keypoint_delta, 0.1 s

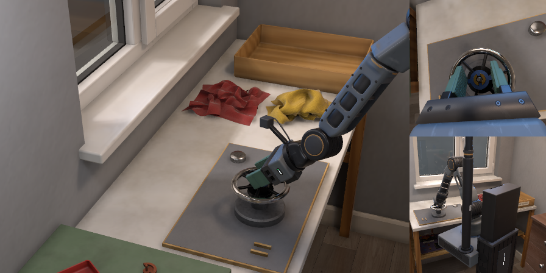R 122 897 1271, -68 66 32, 42 0 91, 47. Base. Camera 1018, 0 53 85, 100 1 0

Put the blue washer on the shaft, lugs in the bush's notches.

R500501500493500484507500515 B500500500
